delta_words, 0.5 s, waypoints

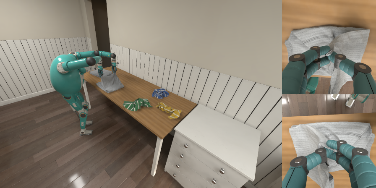R -519 663 1520, 0 100 -1, -71 1 70, 0, tips 0 0 141, 12 3 144, -12 2 144. L -366 660 1681, 0 100 -1, 72 -1 -70, 0, tips 0 6 143, 12 -5 145, -12 -4 144. Base. Camera 1666, 2 52 85, 100 -5 0

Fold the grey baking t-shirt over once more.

R right 22 near 22 tipaway 0t500519486i500482491m500484490 L right 22 near 22 tipaway 0t500477485i500520489m500519490 B484528500
